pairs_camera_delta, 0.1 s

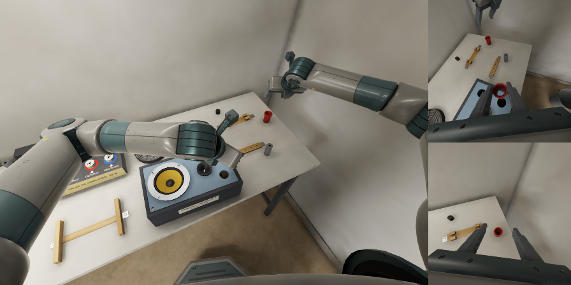R 277 -210 837, 3 3 100, 100 5 -4, 74. L 59 34 611, 36 14 92, 78 49 -38, 39. Base. Camera 724, 0 -62 -79

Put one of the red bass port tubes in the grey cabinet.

R: position x=+0 y=+0 z=+0 | L: position x=-20 y=+28 z=+9 rotation rx=-0.1 ry=-2.9 rz=-3.7 grip=-10 | base forward=+0 left=+0 turn_left=+0.0
